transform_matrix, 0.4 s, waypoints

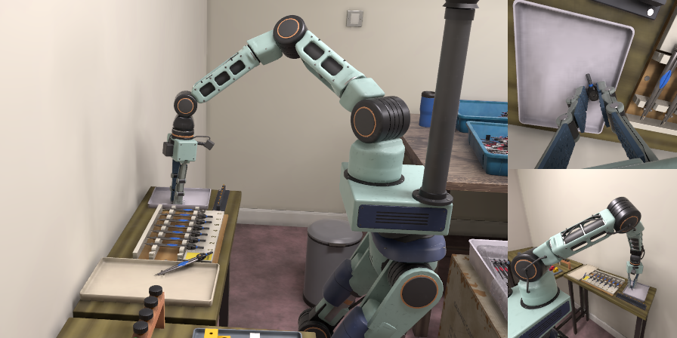R 562 -212 829, 9 5 -99, -49 87 0, 18. Base. Camera 300 1355 1471, 2 -94 -33, -100 -3 4
matrix: -0.869 -0.485 0.094 0.562 -0.483 0.874 0.048 -0.212 -0.105 -0.004 -0.994 0.829; gripper: 0.018
base: 0.000 0.000 0.000

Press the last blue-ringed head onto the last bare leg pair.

matrix: -0.871 -0.482 0.095 0.560 -0.480 0.876 0.046 -0.212 -0.105 -0.005 -0.994 0.826; gripper: 0.000
